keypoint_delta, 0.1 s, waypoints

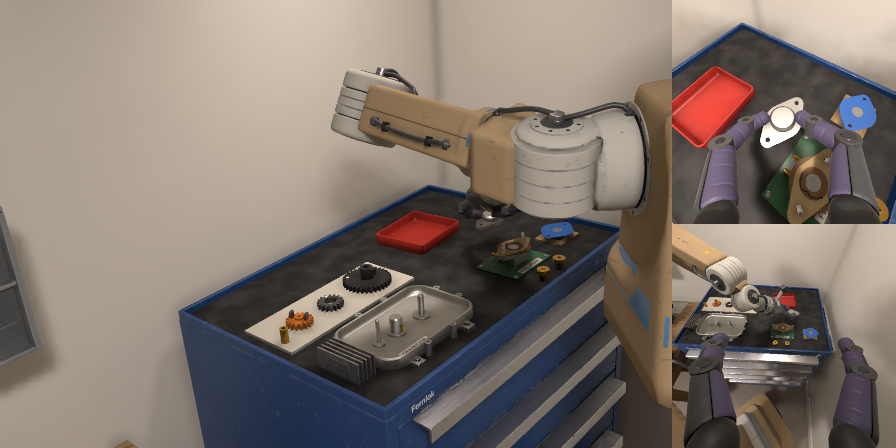R 436 310 1078, -64 50 59, 68 0 74, 126, tips 0 -74 146, 0 74 147. L 225 566 1319, 7 63 77, 100 0 -10, 29, tips 0 21 146, 0 -25 147. Base. Camera 634, -4 39 92, 100 10 0

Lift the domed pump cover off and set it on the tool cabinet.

R501500500499500500499500500 L490526526487500502516500499t500487495i500520493 B500501500
